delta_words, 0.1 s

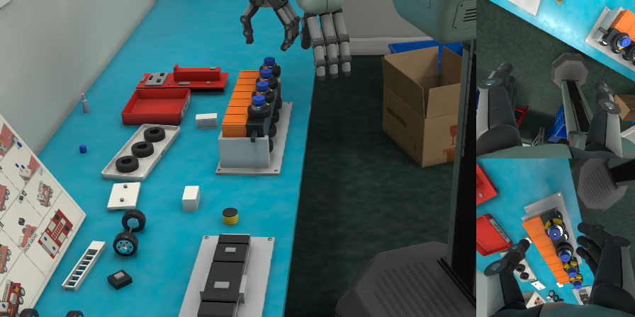R 34 606 1665, -1 100 0, 91 0 -41, 79, tips 0 -53 145, 23 43 146, 0 43 146, -23 43 146. L 111 490 1248, 0 100 0, -24 0 97, 126, tips 0 76 145, 23 -74 147, 0 -74 147, -23 -74 147. Base. Camera 808, -3 49 87, 100 7 0

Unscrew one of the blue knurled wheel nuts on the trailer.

R down 4 ccw 1 close 19t500510500i500488500m500488500r500488500 L right 0 tipaway 0 B500500500
